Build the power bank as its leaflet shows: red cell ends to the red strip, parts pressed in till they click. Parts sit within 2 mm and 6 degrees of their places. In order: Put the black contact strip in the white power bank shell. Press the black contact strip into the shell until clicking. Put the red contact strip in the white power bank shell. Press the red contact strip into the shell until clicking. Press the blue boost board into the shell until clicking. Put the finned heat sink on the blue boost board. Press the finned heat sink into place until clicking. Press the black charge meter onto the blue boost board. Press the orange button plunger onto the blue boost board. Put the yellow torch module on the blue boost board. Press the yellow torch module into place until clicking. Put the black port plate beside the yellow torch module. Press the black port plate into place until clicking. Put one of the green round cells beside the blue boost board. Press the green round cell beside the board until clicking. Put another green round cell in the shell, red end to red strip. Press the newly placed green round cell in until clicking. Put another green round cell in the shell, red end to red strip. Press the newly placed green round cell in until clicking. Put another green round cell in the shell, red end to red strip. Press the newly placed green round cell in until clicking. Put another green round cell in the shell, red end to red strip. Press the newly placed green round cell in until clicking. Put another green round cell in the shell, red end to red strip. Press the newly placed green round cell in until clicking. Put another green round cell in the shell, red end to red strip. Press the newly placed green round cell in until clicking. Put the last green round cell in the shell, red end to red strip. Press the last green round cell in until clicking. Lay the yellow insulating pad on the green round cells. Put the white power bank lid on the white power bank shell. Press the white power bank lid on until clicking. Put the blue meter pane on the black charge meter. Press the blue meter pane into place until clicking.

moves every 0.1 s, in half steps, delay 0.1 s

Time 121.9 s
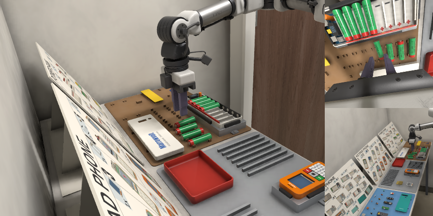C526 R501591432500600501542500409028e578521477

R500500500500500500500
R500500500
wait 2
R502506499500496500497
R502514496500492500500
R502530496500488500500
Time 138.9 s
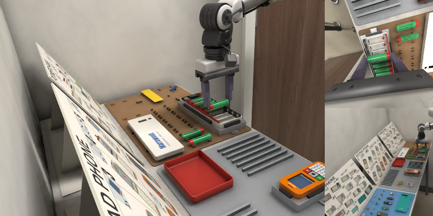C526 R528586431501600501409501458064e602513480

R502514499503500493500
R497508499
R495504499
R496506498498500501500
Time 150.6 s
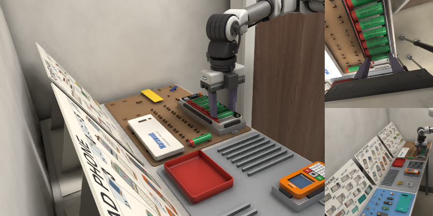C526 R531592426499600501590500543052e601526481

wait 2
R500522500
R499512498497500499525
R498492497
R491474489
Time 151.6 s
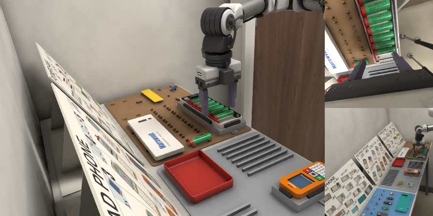C526 R525587421499600500590500543077e593524481

R435510434e394512474
R453520451
R476524475
R489520490
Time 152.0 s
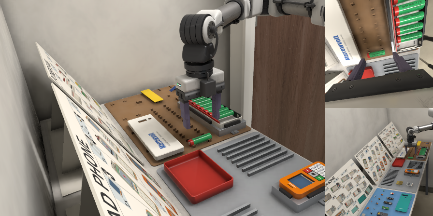C526 R513589408500600500591500543077e572525476

hold
hold
R500500500
hold
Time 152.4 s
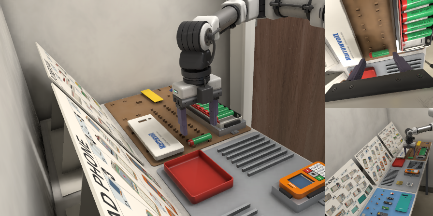C526 R511592406499600500590500543077e570526475

hold
R500504500
R500510500
R500524500502500499500
R500534500
R499532498
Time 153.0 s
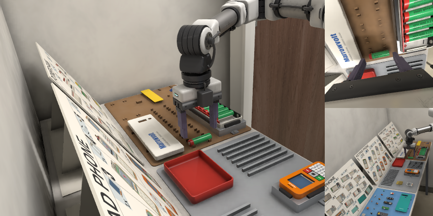C526 R511595407500600501590500543077e570527475

R500520500
R500508500
hold
hold
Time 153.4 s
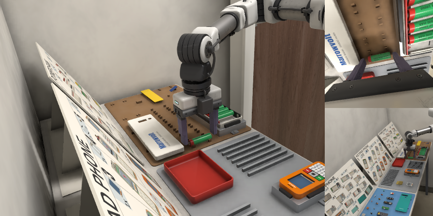C526 R511598406500600501590500543077e569529475

R500500500500500500460
R500500500500500500460
R500500500500500500460
hold
R500500500500500500460
R500500500500500500490
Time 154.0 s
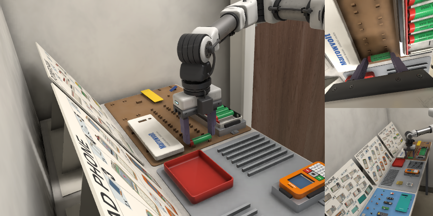C526 R511598406500600501590500543064e569529475

R500496500500500500490
R500488500500500500490
R504468502
R509444507
R527434519
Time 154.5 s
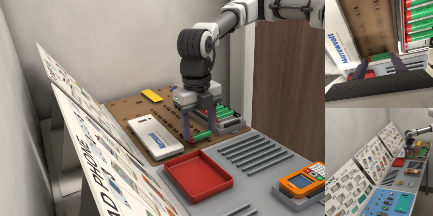C526 R512594407500600501590500543064e569528475

R555444537
R578464554e607488527
R589484559
R577498552
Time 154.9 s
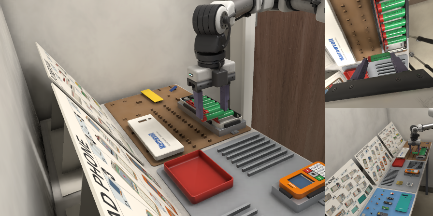C526 R523584415499600501590500543064e583522479

R554506536
R527508519
R509510507
R501508502
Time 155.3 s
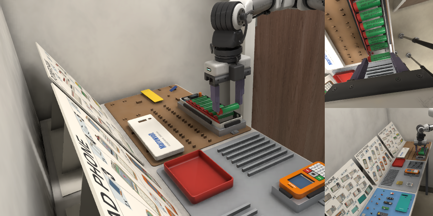C526 R533585421500600501590500543064e600523481

hold
R500502500
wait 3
R500506500501500495500
R501510502504500491500
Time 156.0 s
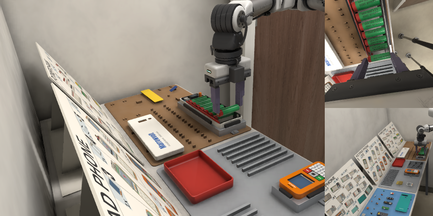C526 R533586421500600501590500543064e600524481

R501514502504500491500
R500514500503500493500
R499510498
R496504498
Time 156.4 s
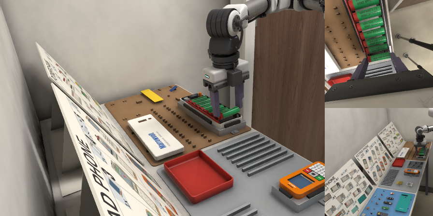C526 R533589421505600503590494543064e596523481

R496504498499500503500
R497508499498500504500
R500514500495500508500
R500514500494500510500
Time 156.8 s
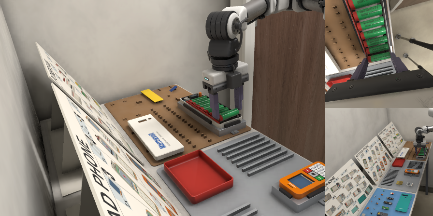C526 R533590421505600503590494542064e596524481

R500512500496500509500
R500508500499500505510
R500504500500500500506
hold
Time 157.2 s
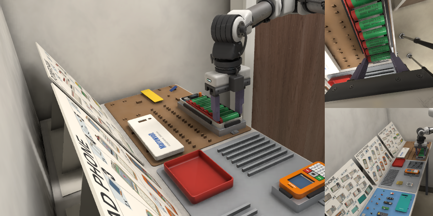C526 R533592421499600500591500543064e600527481

hold
hold
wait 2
R500496500
R500490500500500500482
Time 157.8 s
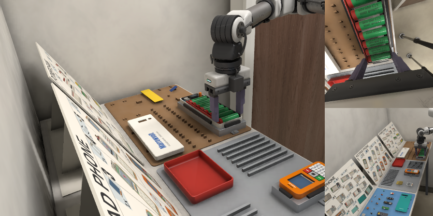C526 R533592421500600500591500543070e600526481

R500490500
hold
hold
hold
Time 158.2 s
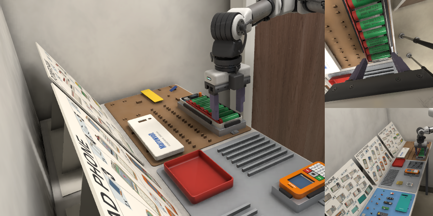C526 R533591421500600500591500543063e600526481

hold
hold
R500504500
R500508500
R500512500
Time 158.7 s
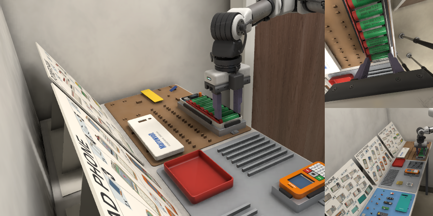C526 R533591421500600500591500543052e600526481

R500516500
R500522500
R500528500
R500530500
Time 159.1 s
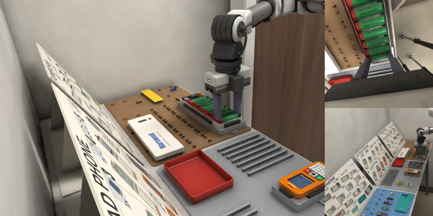C526 R533592421500600501590500543052e600526481

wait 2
R500522500
R500512500498500501496
R499494503
R493474509500500500500
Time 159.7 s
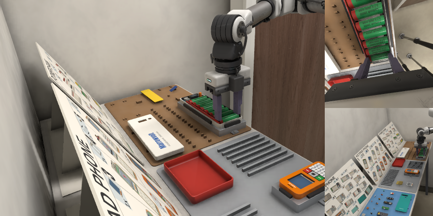C526 R533592421500600501590500543052e600526481

R477468528
R460476550e497496499
R441492572
R428498587
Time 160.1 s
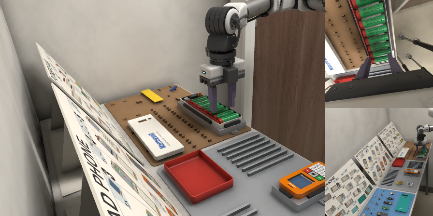C526 R529587426500600501591500543048e600524481

R424500596500498500500
R423500597
R421500598
R419500599
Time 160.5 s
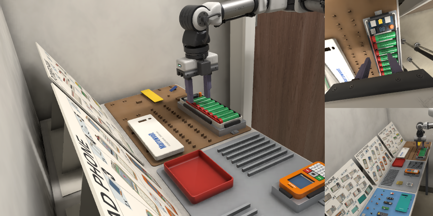C526 R514587445500600500590500543048e597525481

R419500599
R420500601501498502500
R420500601
R422500600
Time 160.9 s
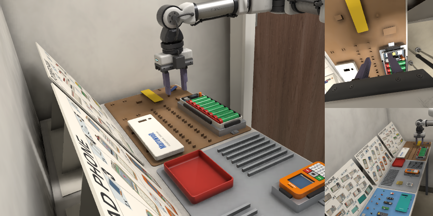C526 R498587464500600500590500544048e587525480

R423500594
R428502590
R442512571503498501500
R460520550
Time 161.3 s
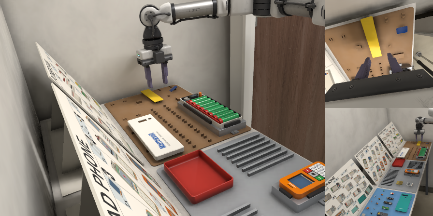C526 R484587483500600499590500544048e573526476

R478524525
R490518511
R497510502
R498504501501500502500
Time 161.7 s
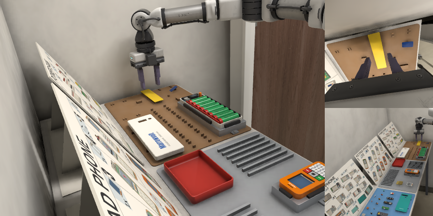C526 R478591490500600500589500545048e567528474

hold
R500500500
hold
hold
R500506500
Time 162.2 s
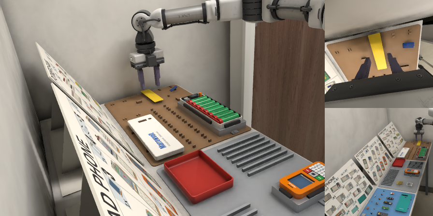C526 R478591490500600500589500545048e567529474

R501516497500502500500
R501532497
R501542497500502500500
R500538500
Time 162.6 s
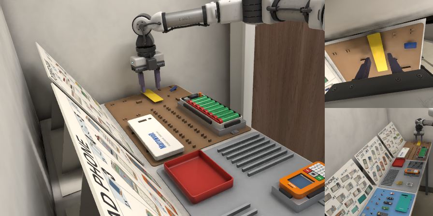C526 R478596490500600500590500544048e567530474

R500524500
R500510500
R500504500500500500497
R500500500500500500496
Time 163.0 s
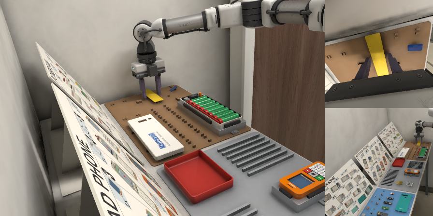C526 R478600490500600501590500544048e567533474

hold
R500500500
hold
R500500500500500500497
hold
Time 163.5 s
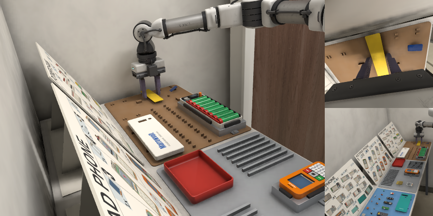C526 R478600490500600501590500544044e567533474

R500500500500500500497
hold
R500500500500500500497
hold
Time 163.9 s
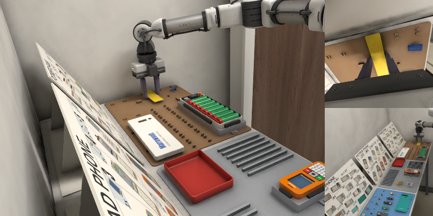C526 R478600490500600501590500544038e567533474

R500500500500500500497
hold
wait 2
R500492500
R502480499
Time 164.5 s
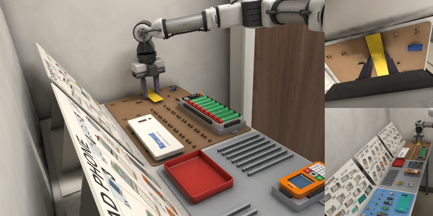C526 R478600490500600501590500544036e567533474

R508456490
R520438479
R542440454e551472519
R566460431e574482523
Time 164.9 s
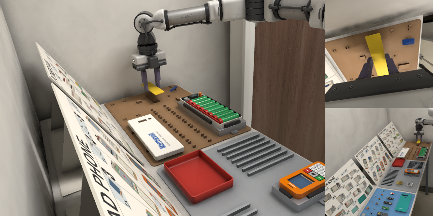C526 R480591487499600501590500544036e569529475

R582480412499502498500e579492523
R589490403e581494519
R593500398e581494515
R593504398e573494510
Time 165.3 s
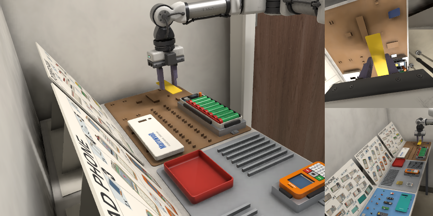C526 R497587469499600501590500543036e584526479

R593502398e567494507
R591498399e561498505
R587500404497502499500
R577502415
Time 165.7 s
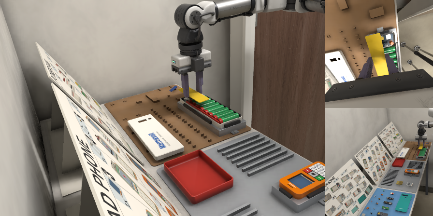C526 R515587450499600501590500543036e598525481

R553506441
R531508466
R511510484
R503510493
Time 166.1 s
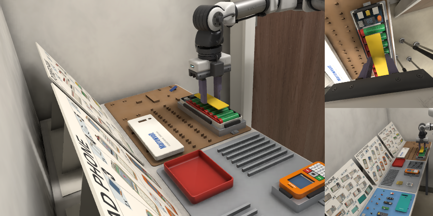C526 R525588439499600501591500542036e604525481

hold
hold
hold
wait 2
R500506500
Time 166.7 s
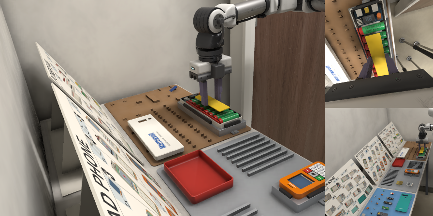C526 R525589439500600500591500542036e604525481

R499512503
R499516503
R500514500500500500507
hold
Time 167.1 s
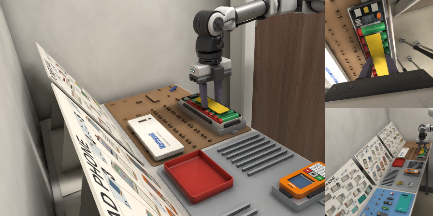C526 R525591439500600500591500542036e604526481

R500504500
hold
hold
hold
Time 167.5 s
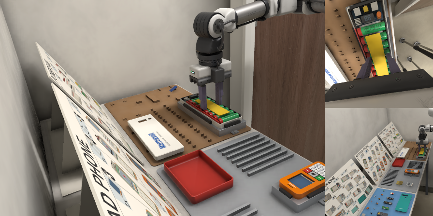C526 R525592439500600500591500542043e604527481

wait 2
R500492500500500500540
R495482499500500500540
R477476493500500500540
R455476487500500500540
R422486479500500500540
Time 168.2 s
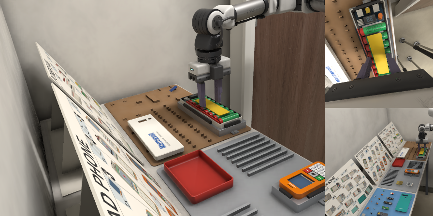C526 R523589438500600500591500542045e602525481

R396494473500500500533
R380500466500502500500
R376500464
R377500466
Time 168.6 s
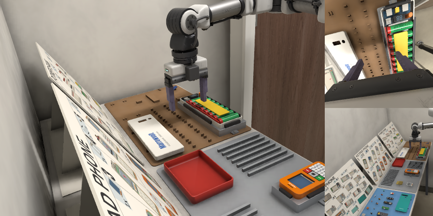C526 R504587433500600500591500542092e582524479

R383502467e391510458
R406512475501502502500
R433520481
R463522492
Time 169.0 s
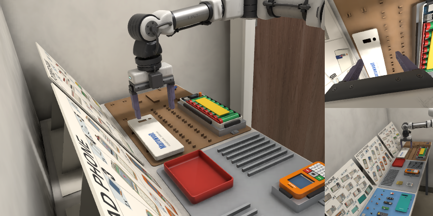C526 R482588427500600500591499541092e560526471

R485520498
hold
hold
R500500500
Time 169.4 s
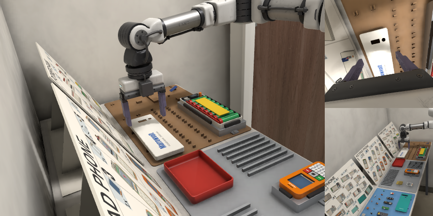C526 R477592426500600501591500540092e556528468

hold
hold
R503500493
R506500487
R513502471
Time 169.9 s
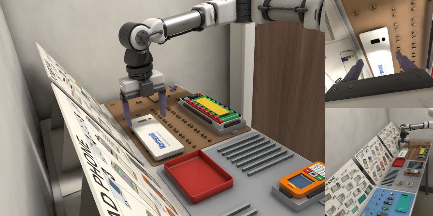C526 R477592425500600501591500540092e556528468

R517508462
R517522462
R512536474
R506536487
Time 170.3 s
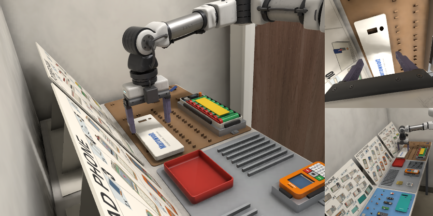C526 R480594418500600501591500540092e555528468

R501524495
R499512498
R500504500500500500460
R500500500500500500460
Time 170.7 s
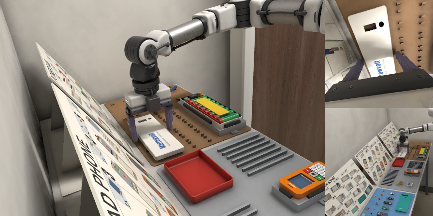C526 R481599417500600501591500540092e555531468

R500500500500500500460
R500500500
R500500500500500500460
R500500500500500500460
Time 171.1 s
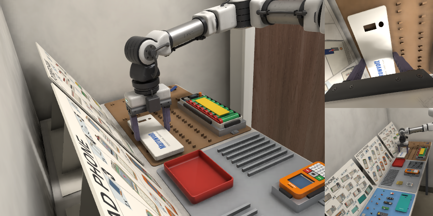C526 R481599417500600501591500540078e555531468

R500498500500500500490
R500492500500500500490
R501482502500500500490
R508462505
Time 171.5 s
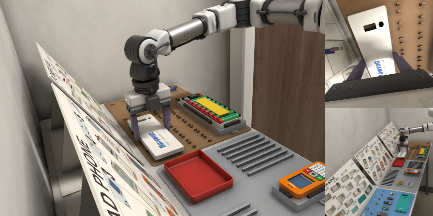C526 R481598417500600501591500540077e555531468

R519444512
R544442527
R570454544
R592474557499498498500e597492542
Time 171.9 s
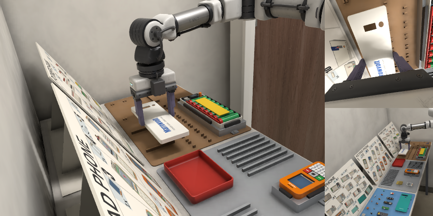C526 R487588421499600501591500540077e559526470

R604488562
R609498563
R608500564
R598500560500498500500
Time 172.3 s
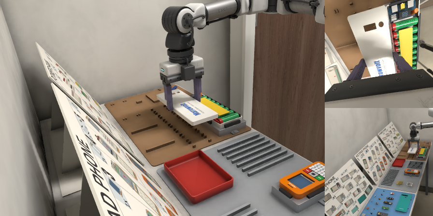C526 R507585433499600500591500541077e582524479

R584502552
R558504535
R532508518501500497500
R511510507
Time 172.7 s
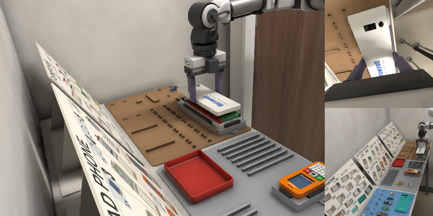C526 R522586442499600500591501542077e603524481

R503510501
R500506500
hold
hold
